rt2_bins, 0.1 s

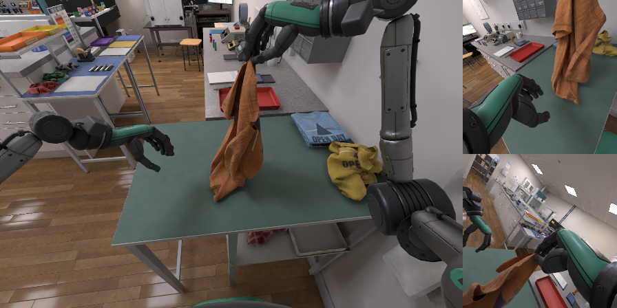R 500 -89 1284, 32 44 -84, 50 68 54, 0, tips 17 44 122, 20 59 126, 4 55 124, -12 51 122, -28 53 110. L 443 144 1060, -14 -41 -90, -87 48 -9, 40, tips 15 -19 125, 21 -74 126, 4 -75 125, -13 -74 122, -28 -77 110. Base. Head -5 44. Camera 94 -7 1422, 70 -6 -71, -9 -100 0

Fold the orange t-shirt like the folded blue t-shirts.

0 128 130 142 133 125 129 255 128 128 128 128 128 128 128 128 128 128 128 128 128 128 128 128 128 128 128 128 128 149 128 128 128 128 128 128 128 128 128 128 128 128 128 128 128 128 128 128 128 128
